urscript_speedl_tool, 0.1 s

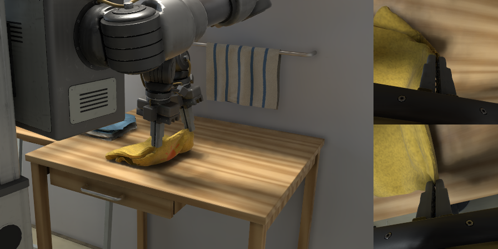R -70 437 1198, -3 100 9, 83 7 -56, 3. L 20 437 1336, 25 97 -5, 80 -23 -55, 4. Base. Camera 524, 1 31 95, 100 -3 0

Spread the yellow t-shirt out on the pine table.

speedl(in_tool([-0.002, 0.061, 0.046, 0.12, -0.09, 0.00]), a=5) # right
rq_move(254) # right
speedl(in_tool([-0.014, 0.049, 0.069, 0.19, -0.16, 0.02]), a=5) # left
rq_move(253) # left
set_base([0.000, 0.000, 0.00])
